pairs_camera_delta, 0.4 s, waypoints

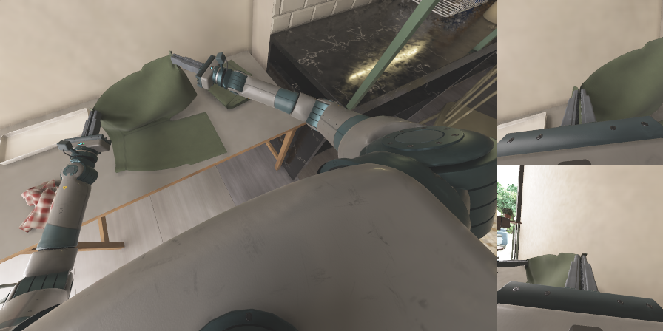R -279 -408 635, -93 -37 2, 34 -85 40, 4. L -613 -203 664, -16 -91 39, 99 -14 7, 6. Base. Head -28 65. Camera 686, 0 -42 -91

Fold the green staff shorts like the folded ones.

R: position x=+0 y=+0 z=+0 rotation rx=+0.6 ry=-1.4 rz=+0.6 grip=+1 | L: position x=+0 y=+0 z=-1 rotation rx=+0.5 ry=-0.2 rz=-0.1 grip=+1 | base forward=+1 left=+1 turn_left=+0.0
